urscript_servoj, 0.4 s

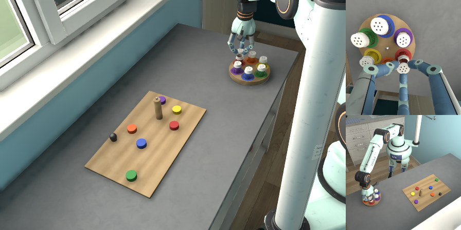R joints 5 61 49 1 61 -31, 665 -59 100, 3 0 -100, 90 43 2, 24, tips 0 -20 146, 18 10 147, -17 10 147. Torso joints 278. Base. Camera -308 482 854, 68 -16 -72, -29 -96 -6
servoj([0.0853, 1.0593, 0.8571, 0.0128, 1.0661, -0.5397])
rq_move(212)
set_thumb([0.000, -0.020, 0.146])
set_index([0.018, 0.010, 0.147])
set_middle([-0.017, 0.010, 0.147])
set_torso([0.278])
set_base([0.000, 0.000, 0.0000])

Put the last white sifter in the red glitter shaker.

servoj([0.0850, 1.0534, 0.9017, 0.0146, 1.0052, -0.5357])
rq_move(239)
set_thumb([0.000, -0.016, 0.145])
set_index([0.011, 0.006, 0.144])
set_middle([-0.010, 0.006, 0.144])
set_base([0.000, 0.000, 0.0001])
